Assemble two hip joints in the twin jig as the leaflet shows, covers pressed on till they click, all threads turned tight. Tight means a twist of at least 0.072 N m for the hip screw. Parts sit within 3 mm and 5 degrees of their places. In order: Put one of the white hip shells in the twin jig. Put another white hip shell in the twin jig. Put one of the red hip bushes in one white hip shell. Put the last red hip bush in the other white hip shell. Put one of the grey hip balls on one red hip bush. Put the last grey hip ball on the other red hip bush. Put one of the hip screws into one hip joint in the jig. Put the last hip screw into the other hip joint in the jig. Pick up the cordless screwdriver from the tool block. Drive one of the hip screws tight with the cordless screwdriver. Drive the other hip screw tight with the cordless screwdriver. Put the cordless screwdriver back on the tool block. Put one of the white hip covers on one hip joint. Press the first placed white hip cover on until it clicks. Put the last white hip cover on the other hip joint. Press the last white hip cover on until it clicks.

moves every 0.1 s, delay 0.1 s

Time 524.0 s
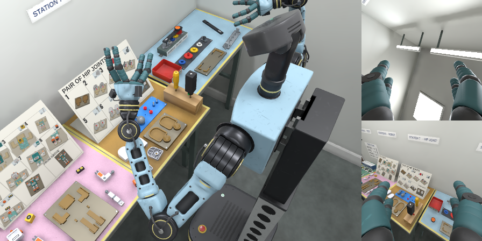C552 R555657514405529508506493600112t519434631i519566631m481566631r481434631e628714507 L462641426497432573423455455112t519566631i519434631m481434631r481566631e491726333

L426599532509537374500e514513505
L442634541503532372500e512512505
L474657545496528374500e511510505
L514664542489525379500e510509505
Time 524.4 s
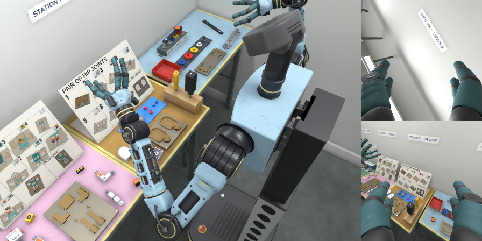C552 R555657514405529508506493600112t519434631i519566631m481566631r481434631e628714507 L438672436450466579437577492112t519566631i519434631m481434631r481566631e496730334

L551658532483523386500e509507505
L574642517479521395500e508506504
L580624499475518406500e507505503
L568606482474514418500e506504502
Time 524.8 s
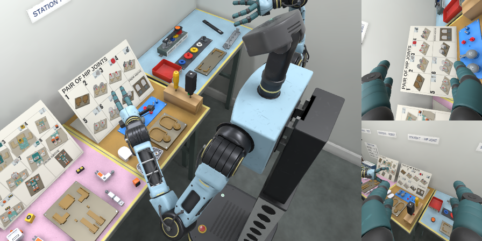C552 R555657514405529508506493600112t519434631i519566631m481566631r481434631e628714507 L452724447475536590550585480112t519566631i519434631m481434631r481566631e500733336

L549589470476510431500e505503502
L531570466481507445500e504502501
L519551468486504459500e503501500
L512535474491502471500
